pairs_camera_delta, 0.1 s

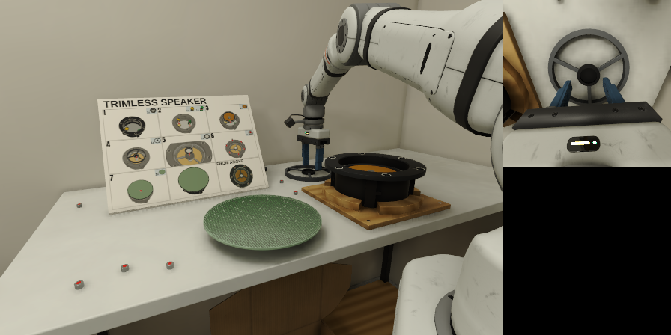R 203 -12 912, 2 96 26, -42 -23 88, 59. Camera 276, -2 -96 -27

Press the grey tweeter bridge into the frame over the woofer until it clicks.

position x=+0 y=+0 z=+0
